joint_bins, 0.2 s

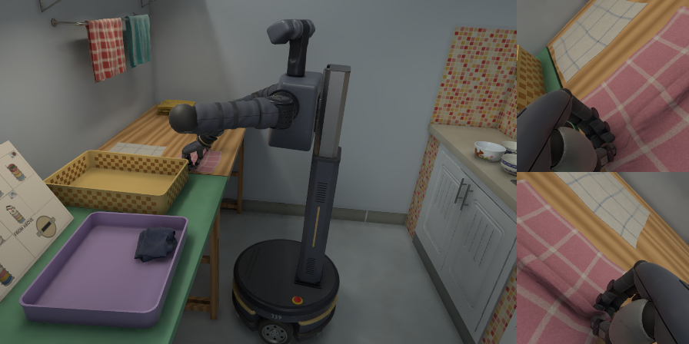R joints 57 42 -79 125 30 -80 68, 461 -87 14, 1 0 -100, 97 24 1, 0, tips 15 38 122, 21 52 125, 4 53 124, -12 50 122, -28 52 109. L joints 92 39 -119 131 33 -75 107, 439 115 14, 1 0 -100, -100 1 -1, 0, tips 17 -38 123, 21 -52 125, 4 -53 125, -13 -50 122, -27 -51 110. Torso joints 627. Base. Camera -124 1442 679, 18 -88 -43, -97 -23 5

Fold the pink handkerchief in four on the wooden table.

133 128 132 133 135 121 128 0 128 129 127 128 127 128 128 127 127 128 127 128 128 127 128 134 130 133 133 137 125 125 0 128 126 128 128 129 128 128 129 128 128 129 128 128 129 128 129 128 128 128
